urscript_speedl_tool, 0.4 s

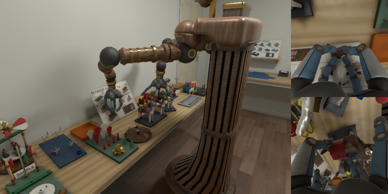R 90 540 1399, -10 99 9, -21 6 -97, 69, tips 0 -44 179, 131 0 169, 0 44 179, -132 0 169. L -267 598 1296, 1 100 0, 4 0 -100, 34, tips 0 27 178, 27 0 179, 0 -26 178, -26 0 179. Base. Camera 711, -1 35 93, 100 2 0

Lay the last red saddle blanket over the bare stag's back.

speedl(in_tool([0.002, 0.001, 0.021, 0.00, 0.00, 0.00]), a=5) # right
rq_move(184) # right
set_thumb([0.000, 0.000, 0.000]) # right
set_index([0.000, 0.000, 0.000]) # right
set_middle([0.000, 0.000, 0.000]) # right
set_ring([0.000, 0.000, 0.000]) # right
speedl(in_tool([0.000, 0.001, 0.000, 0.00, 0.00, 0.00]), a=5) # left
rq_move(211) # left
set_thumb([0.000, 0.000, 0.000]) # left
set_index([0.000, 0.000, 0.000]) # left
set_middle([0.000, 0.000, 0.000]) # left
set_ring([0.000, 0.000, 0.000]) # left
set_base([0.000, 0.000, 0.000])
